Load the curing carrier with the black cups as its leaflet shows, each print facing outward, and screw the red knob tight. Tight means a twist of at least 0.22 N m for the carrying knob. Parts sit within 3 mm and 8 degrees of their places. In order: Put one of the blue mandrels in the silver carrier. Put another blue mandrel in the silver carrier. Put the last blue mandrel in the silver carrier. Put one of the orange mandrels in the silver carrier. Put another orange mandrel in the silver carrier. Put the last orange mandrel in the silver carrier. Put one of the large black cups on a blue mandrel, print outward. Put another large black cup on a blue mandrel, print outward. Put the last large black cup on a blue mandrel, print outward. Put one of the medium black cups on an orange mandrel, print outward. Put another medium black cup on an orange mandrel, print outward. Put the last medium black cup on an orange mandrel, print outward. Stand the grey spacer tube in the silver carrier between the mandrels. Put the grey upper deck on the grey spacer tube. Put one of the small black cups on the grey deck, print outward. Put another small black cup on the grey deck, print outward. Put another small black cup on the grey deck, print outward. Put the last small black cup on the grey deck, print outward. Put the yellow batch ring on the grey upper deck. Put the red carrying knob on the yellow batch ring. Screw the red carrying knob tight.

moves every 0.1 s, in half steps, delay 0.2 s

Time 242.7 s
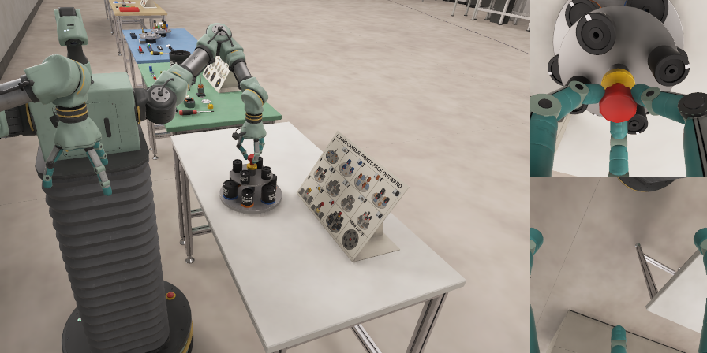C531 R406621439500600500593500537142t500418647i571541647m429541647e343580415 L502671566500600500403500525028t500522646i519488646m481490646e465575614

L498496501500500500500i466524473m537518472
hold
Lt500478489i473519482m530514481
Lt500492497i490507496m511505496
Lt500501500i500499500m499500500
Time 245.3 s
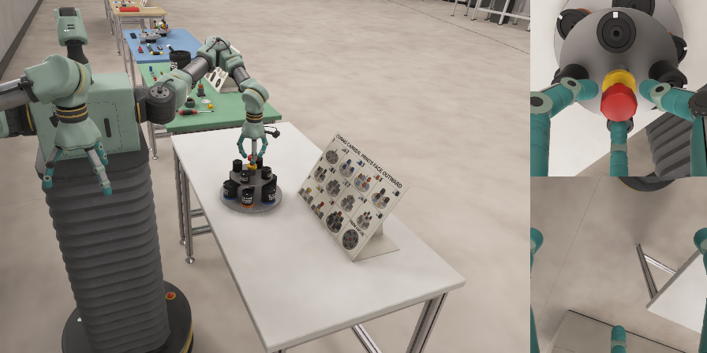C531 R406621439500600500593500537142t500418647i571541647m429541647e342580415 L502670566500600500520500402045t500531646i526485646m474485646e464587619

L497498502500360500500
L498496501502360499500e499546513
L497498499502360499500
L497498499500360500500
L496498501500360500500e500550507
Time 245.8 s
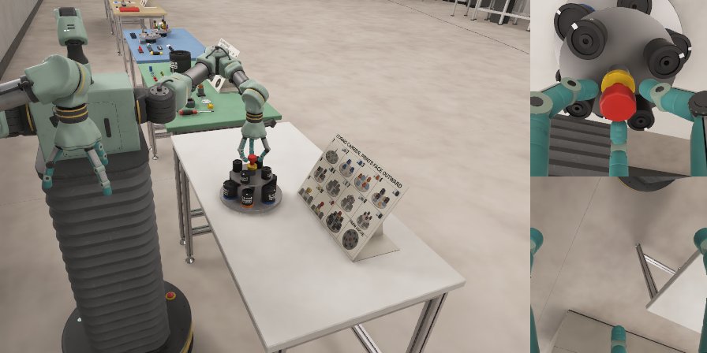C531 R406621439500600500593500537142t500418647i571541647m429541647e342580415 L502670566500600500596500471045t500531646i526485646m474485646e463596622

L497496502500360500500
L498496501500360500500
L498498501500360500500e504548499
L498498501500360500500
L496498501500360500500e503556498
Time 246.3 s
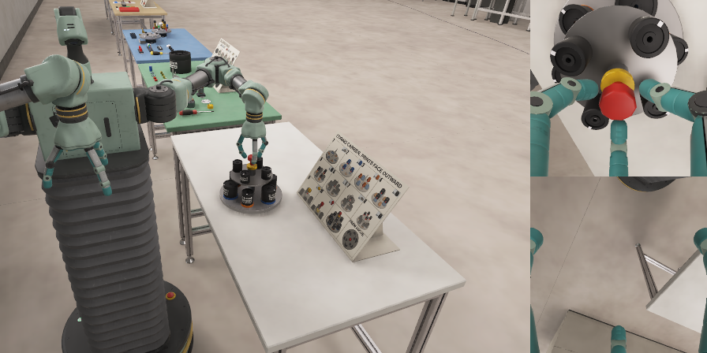C531 R406621439500600500593500537142t500418647i571541647m429541647e342580415 L502670566500600500571501570045t500531646i526485646m474485646e462607624

L497496502500360500500
L498498501500360500500e507556493
L498498501500368500500t500496500i497502500m503502500
L497498499500408500500m504502500
L496496501500454500500t500495500i496502500
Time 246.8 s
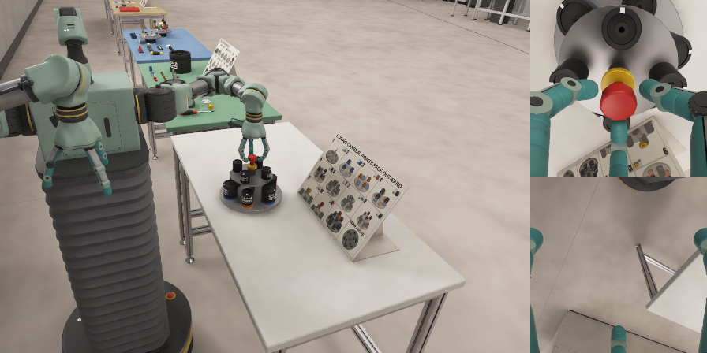C531 R406621439500600500593500537142t500418647i571541647m429541647e342580415 L502671566500600499472501596045t500531646i526485646m474485646e462618624

Lt500495500i496502500m504502500
Lt500496500i496502500m504502500
L498498501500500500500t500501500i496502500m504502500
Lt500501500i496503500m504502500
Lt500493498i494504497m507504497
